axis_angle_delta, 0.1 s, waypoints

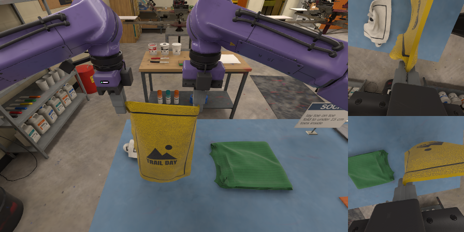R 480 -68 1298, 0 1 -100, 5 100 1, 3. L 478 151 1294, 0 0 -100, -100 -2 0, 7. Base. Head 0 41. Camera 134 0 1563, 75 0 -66, 0 -100 0

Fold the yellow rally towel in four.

right position: 0.4 -1.1 0.5; rotation: 0.00 0.00 -1.00 13.4; gripper: 0.0
left position: 0.5 -0.5 0.4; rotation: -0.57 0.80 0.18 0.2; gripper: 0.6
base: 0.0 0.0 -0.1
head: 0.1 0.1
